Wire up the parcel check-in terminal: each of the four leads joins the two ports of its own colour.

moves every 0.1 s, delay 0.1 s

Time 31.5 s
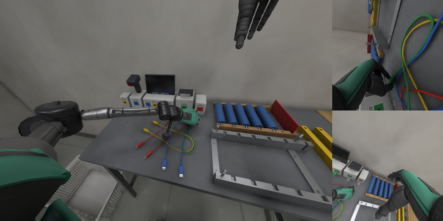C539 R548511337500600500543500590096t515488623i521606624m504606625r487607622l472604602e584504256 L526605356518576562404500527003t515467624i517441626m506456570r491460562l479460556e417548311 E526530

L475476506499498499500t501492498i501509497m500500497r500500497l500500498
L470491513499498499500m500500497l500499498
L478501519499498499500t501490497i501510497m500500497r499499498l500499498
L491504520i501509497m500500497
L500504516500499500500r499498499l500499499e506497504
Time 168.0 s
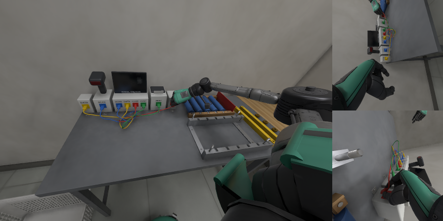C540 R524599388476583550410500455000t516538624i516558625m507545563r490543556l478541551e597533310 L386570286451577541436500423019t515477624i515429626m506456574r490460566l479461559e389538166 E464531

hold
hold
hold
hold
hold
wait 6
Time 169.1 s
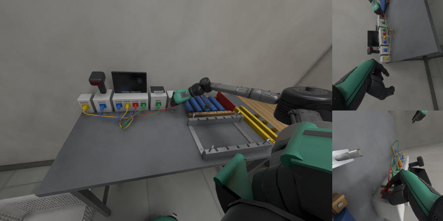C539 R524599388476583550410500455000t516538624i516558625m507545563r490543556l478541551e597533310 L386570286451577541436500423019t515477624i515429626m506456574r490460566l479461559e389538166 E464531

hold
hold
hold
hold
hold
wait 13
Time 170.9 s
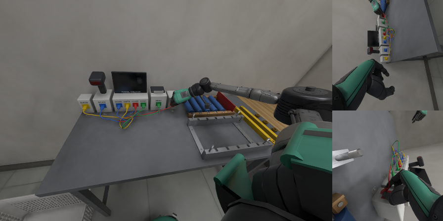C539 R524599388476583550410500455000t516538624i516558625m507545563r490543556l478541551e597533310 L386570286451577541436500423019t515477624i515429626m506456574r490460566l479461559e389538166 E464531

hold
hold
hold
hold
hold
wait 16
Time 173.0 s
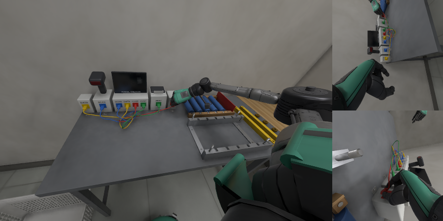C539 R524599388476583550410500455000t516538624i516558625m507545563r490543556l478541551e597533310 L386570286451577541436500423019t515477624i515429626m506456574r490460566l479461559e389538166 E464531

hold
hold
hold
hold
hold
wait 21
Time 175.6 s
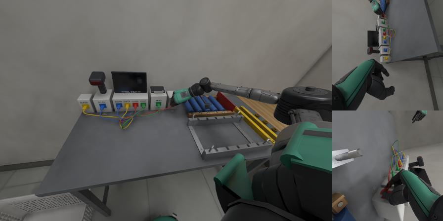C539 R524599388476583550410500455000t516538624i516558625m507545563r490543556l478541551e597533310 L386570286451577541436500423019t515477624i515429626m506456574r490460566l479461559e389538166 E464531

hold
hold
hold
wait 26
R501500495500502500500t503531485i505470485
R501501489500504500500t502525489i504476489
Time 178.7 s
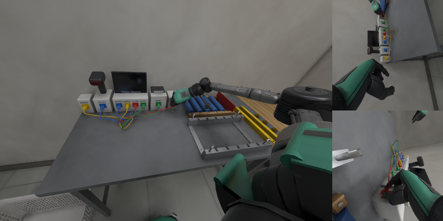C539 R524599388476583550410500455000t516537624i516558625m507545563r490543556l478541551e597533310 L386570286451577541436500423019t515477624i515429626m506456574r490460566l479461559e389538166 E464531

R499502483500506500500t502520492i503481492m500500499
R497504479500507500500t501512496i501488496r500500499l500501499
R496507479499507501500t501507498i500493498l500501500
R495508482499507501500m500500501r500500501l500500501
R496508488499506500500t501509497i501492497
